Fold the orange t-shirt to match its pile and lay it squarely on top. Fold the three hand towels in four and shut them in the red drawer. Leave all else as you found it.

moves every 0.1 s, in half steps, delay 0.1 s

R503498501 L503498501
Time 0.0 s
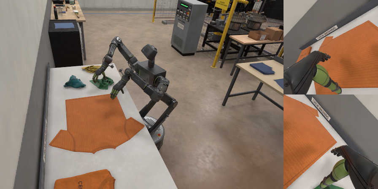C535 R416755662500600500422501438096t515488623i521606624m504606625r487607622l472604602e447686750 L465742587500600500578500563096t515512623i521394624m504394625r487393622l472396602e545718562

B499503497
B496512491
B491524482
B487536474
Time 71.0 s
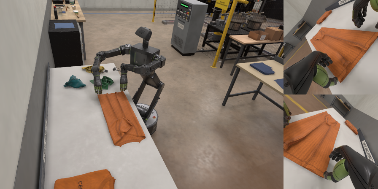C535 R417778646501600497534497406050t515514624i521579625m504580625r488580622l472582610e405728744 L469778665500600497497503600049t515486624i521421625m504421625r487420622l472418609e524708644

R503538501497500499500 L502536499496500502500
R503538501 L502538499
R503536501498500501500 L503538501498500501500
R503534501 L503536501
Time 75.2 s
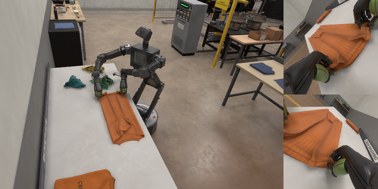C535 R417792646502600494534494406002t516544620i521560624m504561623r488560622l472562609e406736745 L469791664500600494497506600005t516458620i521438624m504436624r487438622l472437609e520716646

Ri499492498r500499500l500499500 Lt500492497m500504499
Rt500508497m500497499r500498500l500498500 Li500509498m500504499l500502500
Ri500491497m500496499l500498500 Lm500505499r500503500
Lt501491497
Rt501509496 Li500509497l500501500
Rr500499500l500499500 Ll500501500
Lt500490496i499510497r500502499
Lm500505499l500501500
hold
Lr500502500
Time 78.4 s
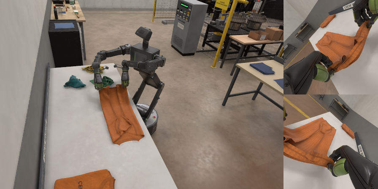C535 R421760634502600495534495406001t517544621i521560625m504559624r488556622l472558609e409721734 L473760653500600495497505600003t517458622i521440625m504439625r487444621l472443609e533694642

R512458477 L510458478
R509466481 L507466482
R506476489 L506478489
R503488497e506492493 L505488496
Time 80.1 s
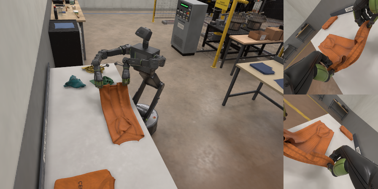C535 R423751628501600495534495406001t517544621i521560625m504559624r488556622l472558609e413715727 L475752647501600494497506600003t517458622i521440625m504439625r487445621l472443609e540689640

L506500493501500502500 B519529500
B524535500
R505498498500500500500 B528541500
L502498504 B532546500
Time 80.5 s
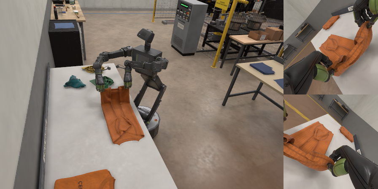C535 R429752612501600495534495406001t517544621i521560625m504559624r488556622l472558609e418715713 L481752631500600495497505600003t517458622i521440625m504439625r487445621l472443609e546689627

B535550500
R503498501 B537553500
B539556500
B539557500
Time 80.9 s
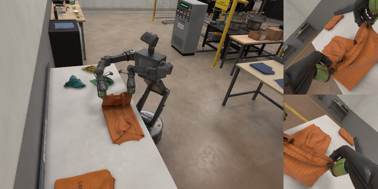C535 R438752587502600495534495406001t517544621i521560625m504559624r488556622l472558609e427716689 L490752606500600495497505600003t517458622i521440625m504439625r487445621l472443609e554689602

Li499511496 B539557500
B538555500
B537553500
B535551500
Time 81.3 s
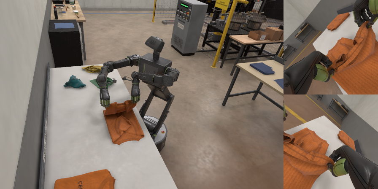C535 R448752559502600495534495406001t517544621i521560625m504559624r488556622l472558609e437716662 L500752578500600495497505600003t516458622i521440625m504439625r487445621l472443609e564689575

B531546500
B527540500
B523533500
B519527500
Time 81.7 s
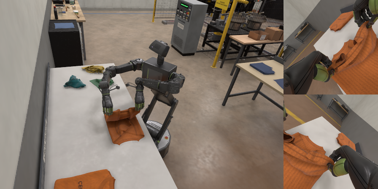C535 R457752537501600495534495406001t517544621i521560625m504559624r488556622l472558609e445716639 L509752556500600495497505600003t516458622i521440625m504440625r487445621l472443609e572689552

B513519500
B508511500
hold
hold
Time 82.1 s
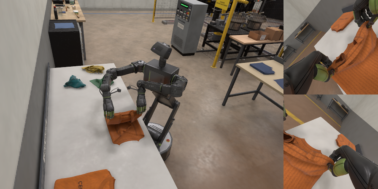C535 R459752529501600495534495406001t517544621i521560625m504559624r488556622l472558609e448715629 L511752548500600495497505600003t516458622i521440625m504440625r487445621l472443609e576689542

B500500500
hold
hold
hold
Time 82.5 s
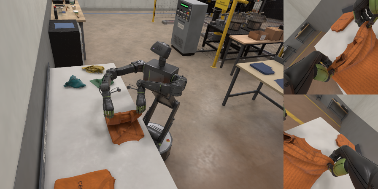C535 R459752530502600495534495406001t517544621i521560625m504559624r488556622l472558609e448716629 L511752549500600495497505600003t516458622i521440625m504440625r487445621l472443609e576689541

hold
hold
hold
hold
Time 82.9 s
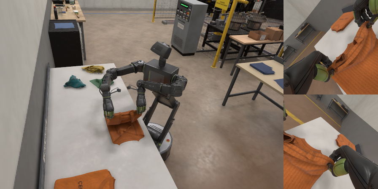C535 R459752529502600495534495406001t517544621i521560625m504559624r488556622l472558609e449716628 L511752548500600495497505600003t516458622i521440625m504440625r487445621l472443609e576689541

hold
hold
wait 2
R505508496 L505508496
R507518490 L506518489
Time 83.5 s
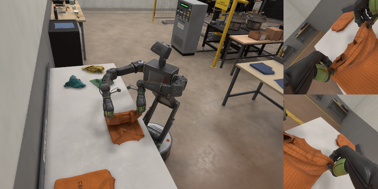C535 R459752529502600495534495406001t517544621i521560625m504559624r488556622l472558609e449716628 L511752548500600495497505600003t516458622i521440625m504440625r487445621l472443609e576689541

R510532483 L509532481
R509540476 L511540475
R509546476 L511544475
R510546478 L511546475
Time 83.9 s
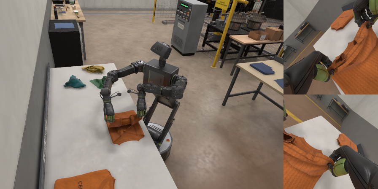C535 R460759526502600495534495406001t517544621i521560625m504559624r488556622l472558609e451719625 L512759544500600495497505600003t516458622i521440625m504440625r487445621l472443609e578693539

R510544478 L510544478
R510546478 L510544478e508522492
R509546481 L508546479e506522493
R508546483 L509546481e506526493
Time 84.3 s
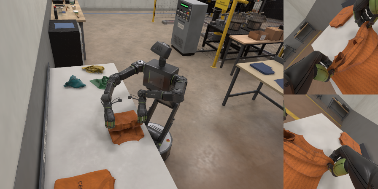C535 R462771520502600495534495406001t517544621i521560625m504559624r488556622l472558609e457724620 L515770538500600495497505600003t516458622i521440625m504440625r487445621l472443609e580698537

R507536486 L507538486e504524494
R507526490 L505526491e503514497
R503510497 L503512497e501510497
Le500502500
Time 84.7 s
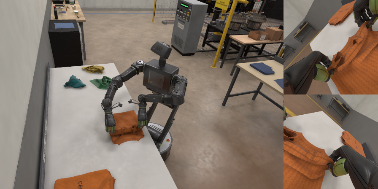C535 R464778516502600495534495406001t517544621i521560625m504559624r488556622l472558609e462727616 L516778535500600495497505600003t516458622i521440625m504440625r487445621l472443609e581703536

hold
hold
hold
hold
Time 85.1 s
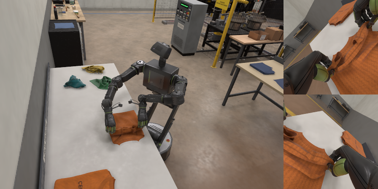C535 R464778516502600495534495406001t517544621i521560625m504559624r488556622l472558609e462728616 L516778535500600495497505600003t516458622i521440625m504440625r487445621l472443609e581703536

R502498504
L499498503
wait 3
R500498504
R499498507 L500498504 B501501500
R499496512 L498498510 B503503500
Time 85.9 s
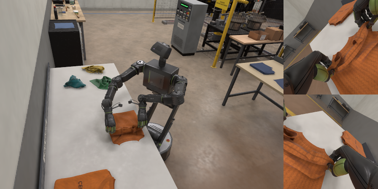C535 R463778517502600495534495406001t517544621i521560625m504559624r488556622l472558609e462728616 L515778535500600495497505600003t516458622i521440625m504440625r487445621l472443609e580703536

R499496513 L498498514 B504505500
R498498516 L498498516 B505507500
R498498521 L497498519 B506508500
R497498523 L497498523 B507509500
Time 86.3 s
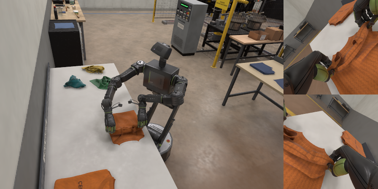C535 R463778517502600495534495406001t517544621i521560625m504559624r488556622l472558609e460729616 L515778535500600495497505600003t516458622i521440625m504440625r487445621l472443609e580703534

R494498527 L494498527 B507510499
R493496529 L493498529 B508511499
R496496530e478496525 L493498529 B509512500
R496498530e479496527 L494498531 B510512500
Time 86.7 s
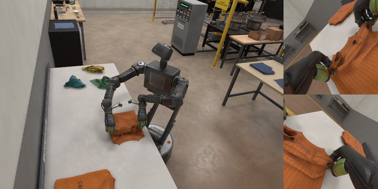C535 R463778517502600495533495406001t517544621i521560625m504559624r488556622l472558609e456729617 L515778535500600495497505600003t516458622i521440625m504440625r487445621l472443609e577704530

R493498529 L494498531 B510513500
R492498532 L494500531 B510513500
R495496533 L494498531 B510513500
R495496533 L496498530 B509512499
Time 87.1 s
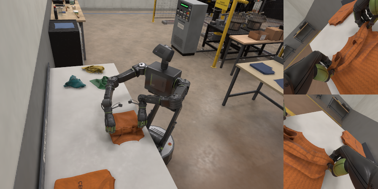C535 R463778517502600495534495406001t517544621i521560625m504559624r488556622l472558609e453729617 L515778535500600495497505600003t516458622i521440625m504440625r487445621l472443609e575704525

R493498529 L495498528 B509511499
R494498527 L495498528 B508511500
R496498526 L494498527 B508510500
R497498523 L496498521 B507509500
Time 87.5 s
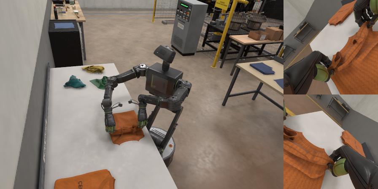C535 R463778517502600495533494406001t517544621i521560625m504559624r488556622l472558609e451729617 L515778535500600494497506600003t516458622i521440625m504440625r487445621l472443609e572705521

R497496519 L497498519 B506508500
R498498514 L498498516 B505506500
R501498513 L500498511 B504504499
R500498509 L500498509 B502503500
